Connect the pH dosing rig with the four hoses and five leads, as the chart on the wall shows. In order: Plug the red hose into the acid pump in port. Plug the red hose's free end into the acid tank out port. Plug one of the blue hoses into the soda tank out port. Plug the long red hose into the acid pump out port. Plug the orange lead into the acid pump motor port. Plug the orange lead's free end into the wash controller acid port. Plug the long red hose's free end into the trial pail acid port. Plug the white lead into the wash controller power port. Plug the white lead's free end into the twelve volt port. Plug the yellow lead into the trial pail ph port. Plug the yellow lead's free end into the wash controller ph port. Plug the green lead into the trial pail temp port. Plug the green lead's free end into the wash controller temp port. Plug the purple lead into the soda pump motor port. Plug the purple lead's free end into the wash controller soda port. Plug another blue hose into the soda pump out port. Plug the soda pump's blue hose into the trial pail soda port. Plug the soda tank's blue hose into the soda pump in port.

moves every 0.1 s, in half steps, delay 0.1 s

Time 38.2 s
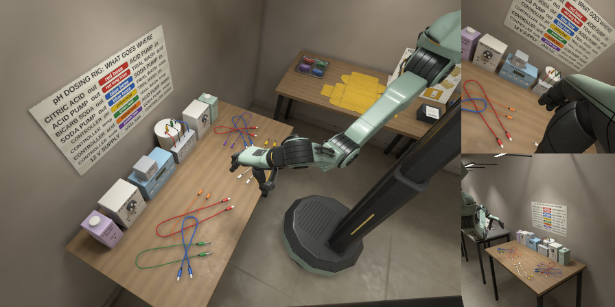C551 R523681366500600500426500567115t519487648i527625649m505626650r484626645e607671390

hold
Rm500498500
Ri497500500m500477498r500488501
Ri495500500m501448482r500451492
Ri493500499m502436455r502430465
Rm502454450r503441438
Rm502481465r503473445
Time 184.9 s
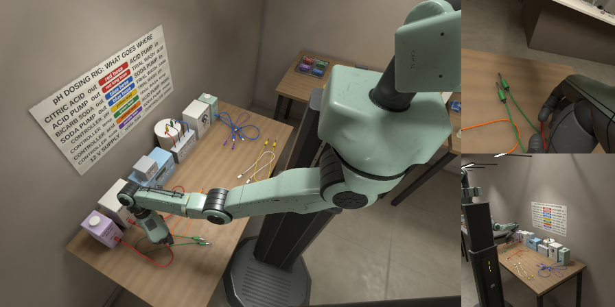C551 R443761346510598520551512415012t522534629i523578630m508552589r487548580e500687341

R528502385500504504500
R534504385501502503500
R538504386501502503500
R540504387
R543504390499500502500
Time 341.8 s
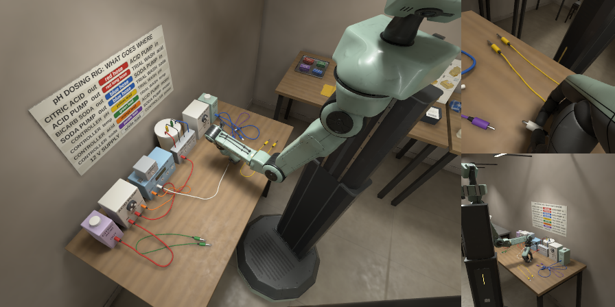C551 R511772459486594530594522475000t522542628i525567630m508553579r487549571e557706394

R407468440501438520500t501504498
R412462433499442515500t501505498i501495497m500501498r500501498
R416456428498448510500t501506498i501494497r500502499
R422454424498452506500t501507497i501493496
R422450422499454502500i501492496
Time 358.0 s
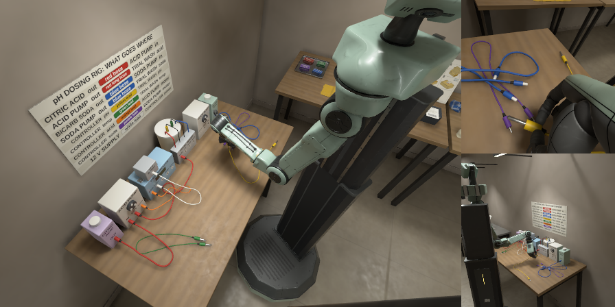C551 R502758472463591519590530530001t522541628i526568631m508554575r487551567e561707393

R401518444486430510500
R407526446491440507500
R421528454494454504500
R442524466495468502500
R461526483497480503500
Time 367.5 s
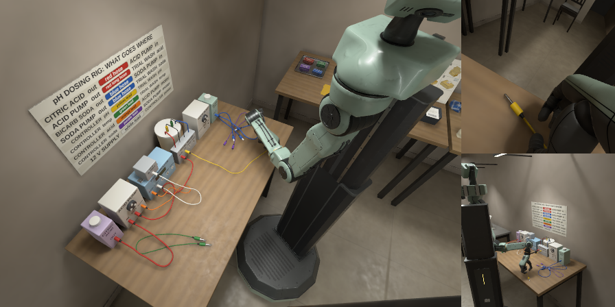C551 R564771480496597526588516455011t522535628i523579631m508552589r487548579e573708397

R530512522501530492500
R538514529502536490500
R532506523497538490500
R522500515491536490500
R512504509492526493500
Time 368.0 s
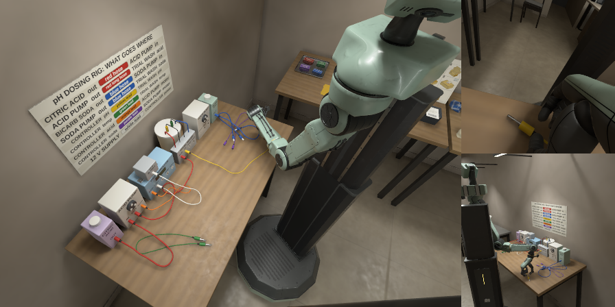C551 R572773486510597524572509431011t522535628i523579631m508552589r487548579e570704408

R505512504494514498500
R502520501
R501526498500500500500
R501530498
R500530500
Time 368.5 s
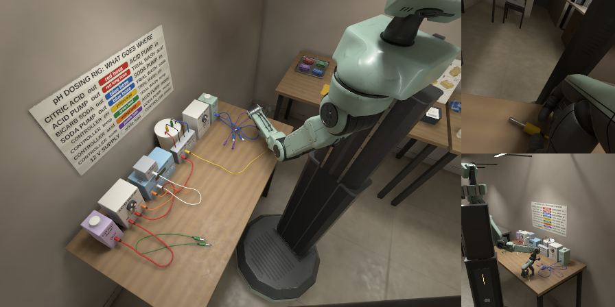C551 R574778486515597519565505425011t522535628i523579631m508552589r487548579e568700417

R500518500
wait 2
R498504499t500501500i500499500
Rt500504500i500496500
Ri500496501
Ri500496501
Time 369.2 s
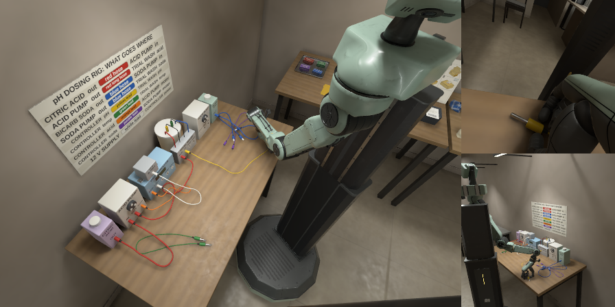C551 R574781486515597519566505425008t522537628i524576630m508552589r487548579e568700418

Rt500502500i500496501
Ri500496500
R499504502t500502500i500496500
Rt500502500i500496501
Rt500501499i500499500
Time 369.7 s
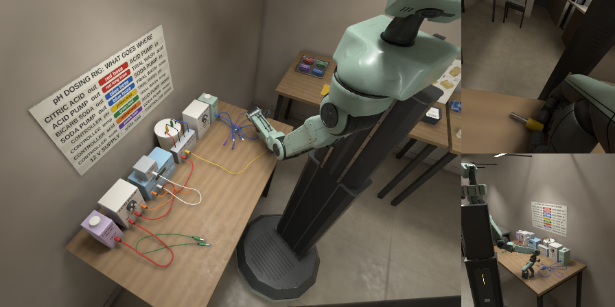C551 R574781486515597519566505425003t522540628i524571630m508552589r487548579e568700418

R500504500t501505497i501495497m500500497r500501497
Rt502510495i502491495m500500496r500500496
Rt502511495i502490495
Rt502512495i502490496m500500496r500500497
R500502500m500500496r500500497
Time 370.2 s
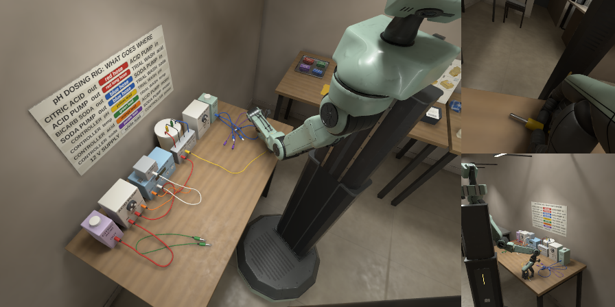C551 R574781486515597519566505425000t523541627i525569629m508552586r487548576e568700418

Ri501489496m500500496r500500497
Rt501511495m500500496r500501497
Rm500500496r500501497
R500500500
R500484500t502510496i502491496m500501497r500501497
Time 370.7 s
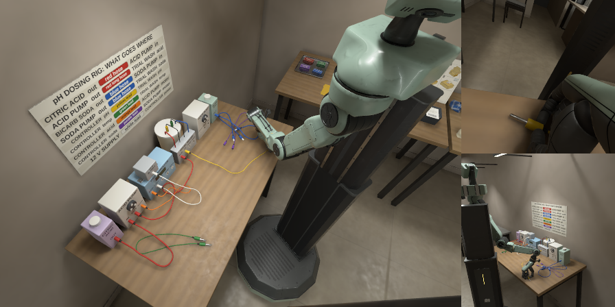C551 R574781486515597519566505425000t522542628i525569629m508553579r487549571e568700418

R498468499t502509496i502492496
R486464497504494501500t501505498i501495497m500501498r500501498
R470468495507486503500t501506498i501494497r500502499
R445468494512474507500t501507497
R420468491517464513500t501508496i501492496
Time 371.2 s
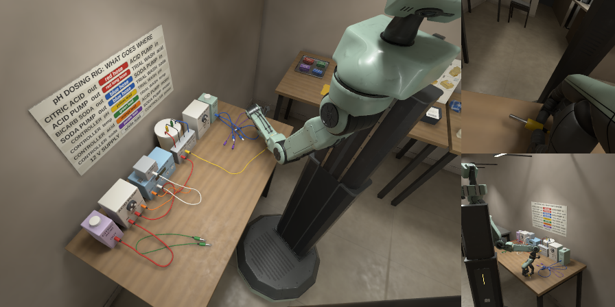C551 R569773486511596524571509430001t522541628i525569630m508554576r487551568e568703410

R402466487522456517500t501507497i501493497
R392464485522452521500t501508497i501493496
R389466478518450522500
R389470467515452518500t501507497
R393474456511454515500
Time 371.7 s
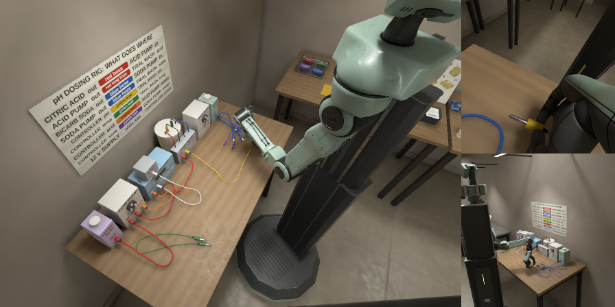C551 R542764483484591539589531465001t522541628i524569630m508554576r487552568e569708396

R394478446510456512500
R398482436507458509500
R403484429506460507500
R407488423505460504500
R409492417504462501500
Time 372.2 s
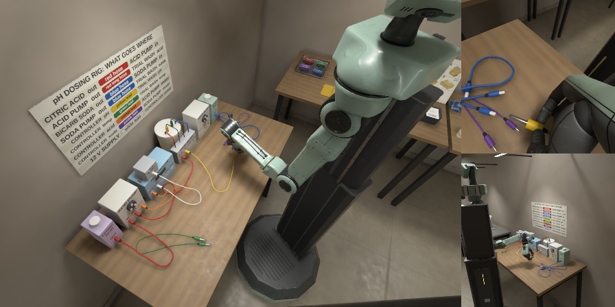C551 R513758467461585535591540506001t522541628i524569630m508554576r487552568e571710385

R412496416502464501500
R411498418500462500500
R409502417498460499500
R409506419496460499500
R409510419494460500500
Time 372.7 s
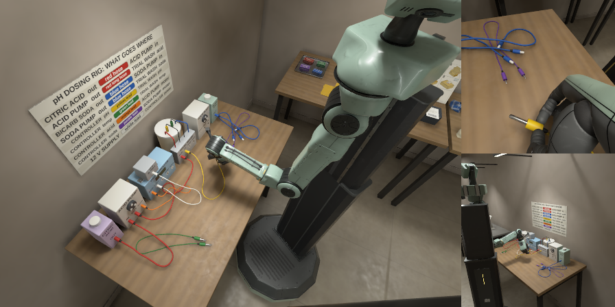C551 R488756443451584521584539538001t522541628i524569630m508554576r487552568e569710380

R408512421492458499500
R410518421491458497500
R409522423489458496500
R412524427488458493500
R417524435488460493500
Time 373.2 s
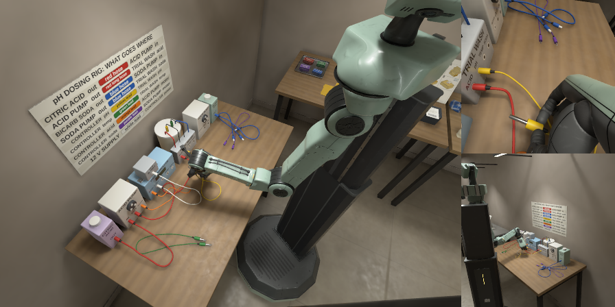C551 R460761417451587493562540567001t522541628i524569630m508554576r487552568e554707380

R433522450491468495500
R451522467495478496500t501508497i501492497
R468526488496488499500
R480526501
R492518505
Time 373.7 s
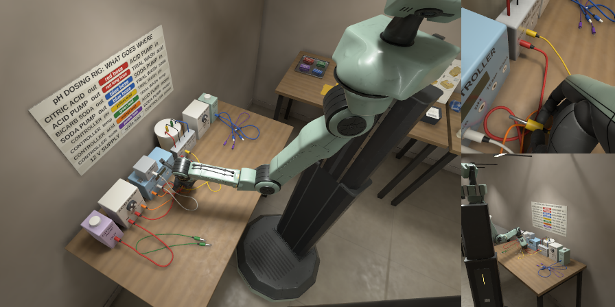C551 R446768407458588478548542577001t522541628i524569630m508554576r487552568e543703380

hold
R500500500t501506497i501494497
Rt501504499i501496499
R497500501
R479502511498500495500i501496498m500500501
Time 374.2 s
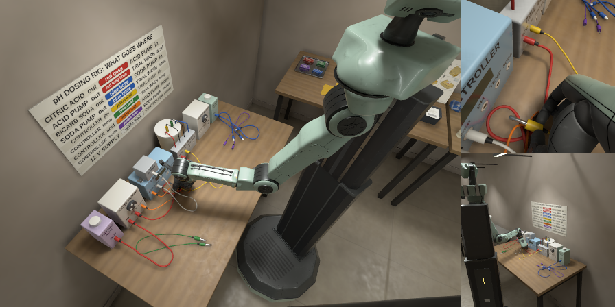C551 R446770407458588478548542577001t522541628i524569631m508554576r487552568e543703380

R462502522495500492500t501505498
R462500522i500495497
R475500516t501506497i501494497
R489498507t501506498i501495498m500500499
R497496501t501505498
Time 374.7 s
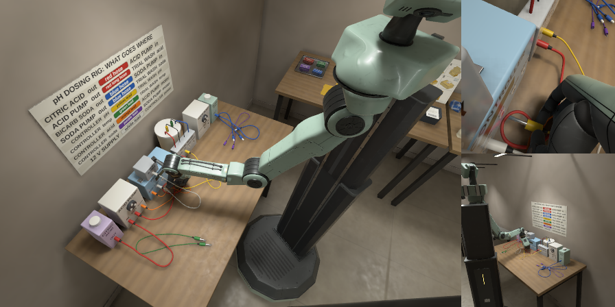C551 R438770412461589476550542576001t522541628i524569631m508554577r487552568e532697384

Rm499500500
Rm500500501
Rr500499501
hold
hold
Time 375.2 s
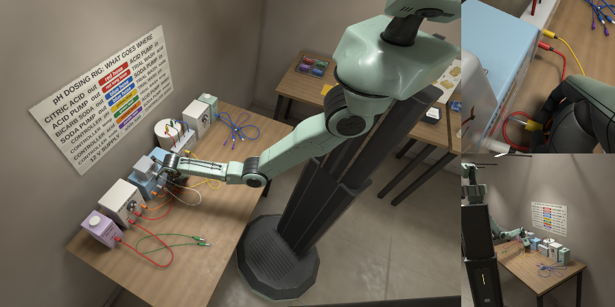C551 R438770412461589476549542576001t522541629i525569631m508554577r487552568e532697384

R501500498
R501502498
hold
hold
hold
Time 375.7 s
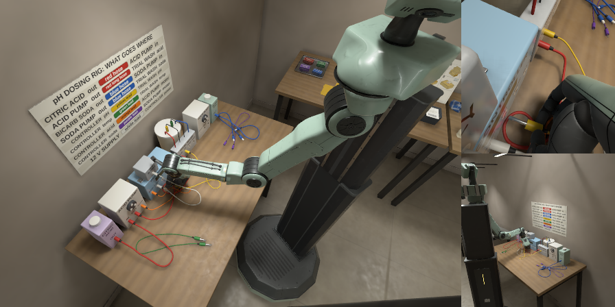C551 R438770412461589476549542576001t522541629i525569631m508554577r487551568e532697384

R499498504
R495498507
R488498508
R484498509
R489498507
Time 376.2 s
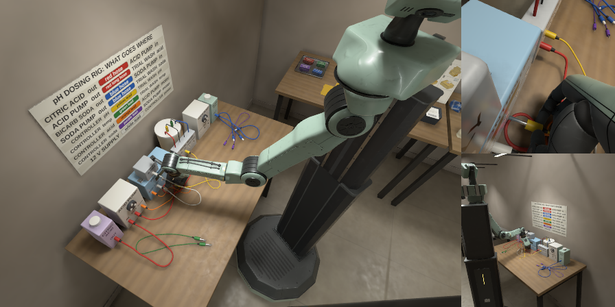C551 R437770413461589476549542576001t522541629i525569631m508554577r487551568e531696384

hold
hold
R500498500
Rt501506498i501494497
R495500502t501509496i501491495m500500501
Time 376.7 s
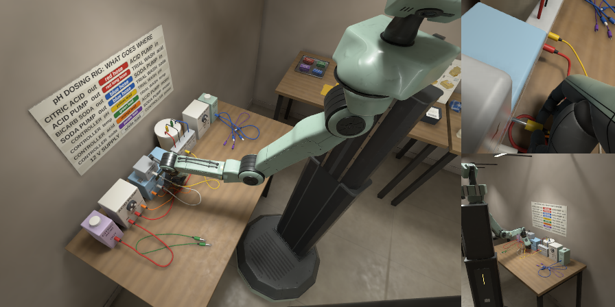C551 R435770414461589476549542576001t522541629i525569631m508554577r487551568e529695385

R490500505t502511495i502490494m499500500
R487500506i502490495m500500499r500501499
R486500508
R485498507t503512495i502488494
R482498508t504514493i503486492
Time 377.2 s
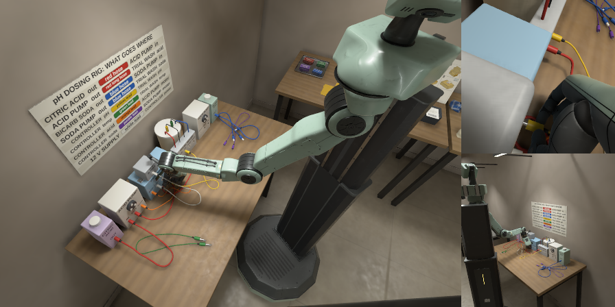C551 R433770414461589476550542576000t520542628i524569631m508554576r487552568e526693386

R479498511t504516492i503484491
R481498510t504518491i503482490
R479494511t505520490i501481489
R474494512t507521489i501481488
R472494511
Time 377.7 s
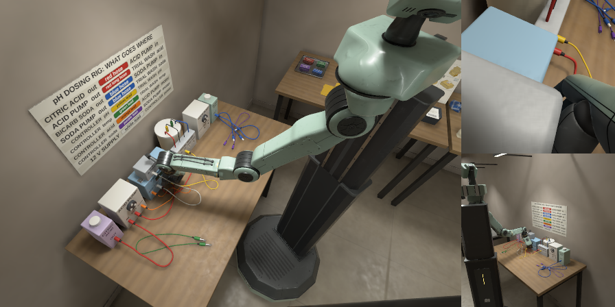C551 R431770415461589476550542576000t518543628i526568630m508554576r487552568e523691386

R470492512t508520489
R467492513
R470492512
R478492509
hold
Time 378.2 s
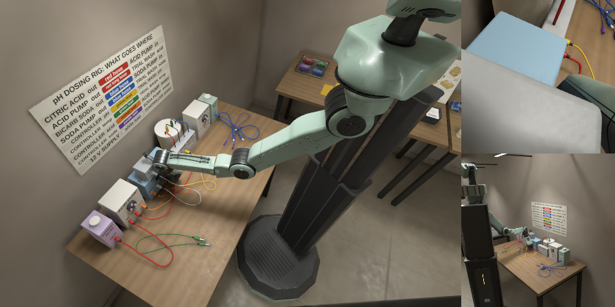C551 R428770417462589476550542576000t517543627i524569631m508554576r487552568e520688387

hold
R494496504t504510495i502489494
R504500500t501500500i500499500
R506500500t499500500i500501500
Rt499500500
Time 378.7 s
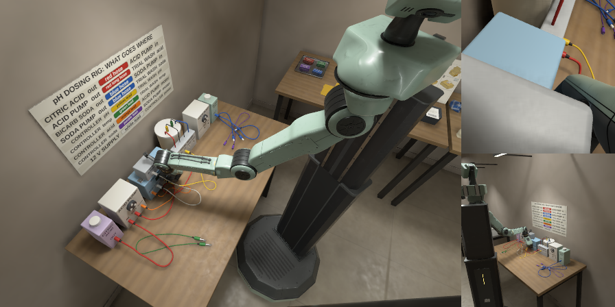C551 R429770417460589476550542576001t517541628i524569631m508554576r487552568e522690387

Rt500500499i500501499
R503502499t500500499
Rt500496500i499505500m500500501r500500501
Rt503492501i499508500m500499506r500498505
Rt505491502m500500507r500497508
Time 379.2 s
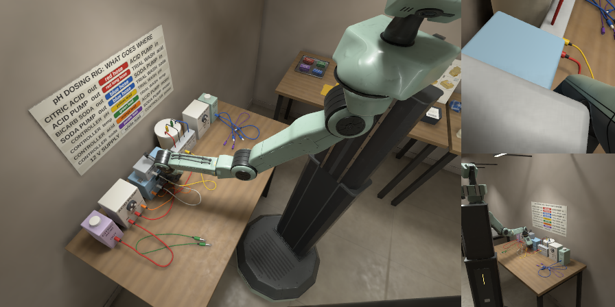C551 R429770417461589476550542576004t517540628i524572630m508554576r487552568e522690387

Rt504496501m500500507r500497508
Rt502501500m500500507r500499506
Rm500499506r500500504
hold
hold
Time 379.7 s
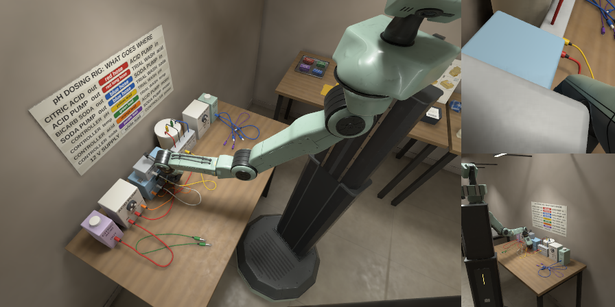C551 R429770417461589476549542576012t522534629i523578630m508553588r487549578e522690387

R511486500
R523472500
R537466499500498500500
R549462495500496500500
R560466493501486498500
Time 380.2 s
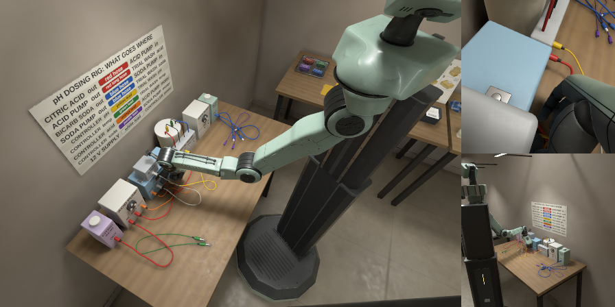C551 R435764417461589476549542577012t522534629i523578630m508552589r487549579e531696385

R570470490503476499500
R575472487504468500500
R581472483505458498500
R584474480507450498500
R579480472509440499500
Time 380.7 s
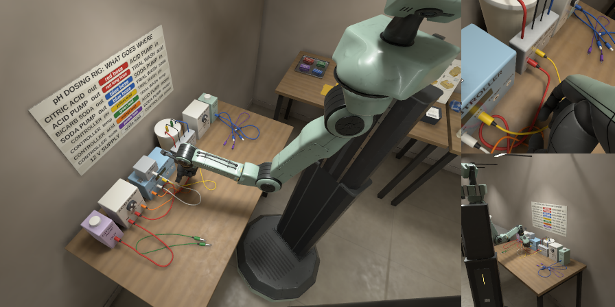C551 R456755413470590469524538589012t522534629i523578630m508552589r487549579e555707381

R570486462509428499500
R560490454508422501500
R552492453507420503500
R545494453506420502500
R543496454506422502500
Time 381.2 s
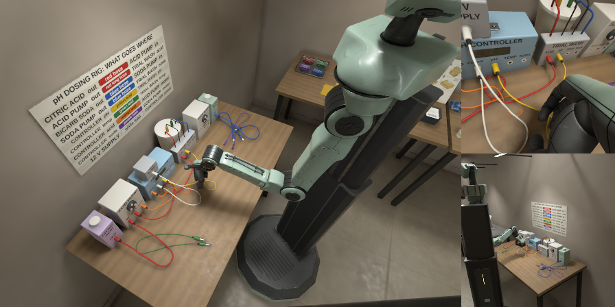C551 R473752403491593464466531589012t522534629i523578630m508552589r487549579e573711377

R535500453507424505500
R520506448507422505500
R502512443505418504500
R486516439505416504500
R476520440505416504500
